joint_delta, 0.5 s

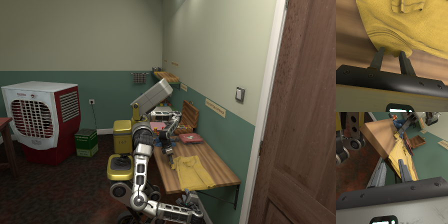R joints -18 45 14 86 -52 100 -173, 279 -309 759, 2 99 -13, 34 12 93, 31. L joints 86 9 -102 131 -114 92 -55, 259 0 793, 26 0 -97, 2 -100 0, 37. Torso joints 304. Base. Camera -30 -1246 1570, 19 93 -31, 98 -19 3

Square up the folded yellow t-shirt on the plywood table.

R505462501527474499502500 L489495484495481494505500 B500500500
